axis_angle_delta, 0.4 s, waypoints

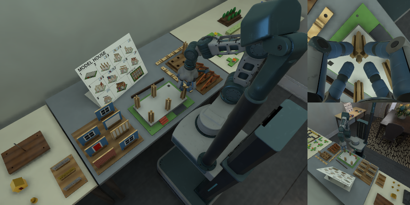R 314 -67 945, 0 1 -100, 0 100 1, 32, tips 0 -26 157, 26 0 157, 0 25 157, -25 0 158. Base. Camera -113 533 1819, 43 -36 -82, -64 -76 0

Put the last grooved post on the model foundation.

position: 4.2 -4.4 4.1; rotation: -0.28 0.95 -0.14 0.1; gripper: 3.2; thumb: 0.0 0.0 0.0; index: 0.0 0.0 0.0; middle: 0.0 0.0 0.0; ring: -0.1 0.0 0.0
base: 0.0 0.0 0.0
